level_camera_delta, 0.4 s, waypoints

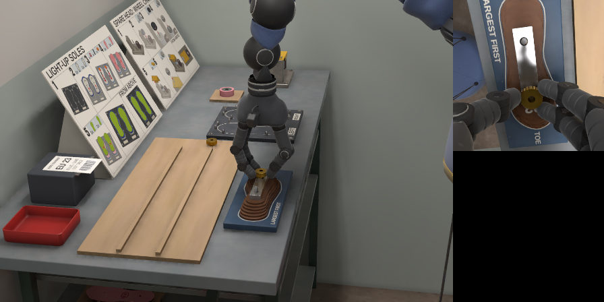R 61 712 1502, 0 100 0, -92 0 38, 19, tips 0 -20 177, 15 20 178, -15 22 178. Camera 789, -1 41 91, 100 3 0

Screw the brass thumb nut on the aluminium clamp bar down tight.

R498501498500588500482t500512495i500492497m500491497
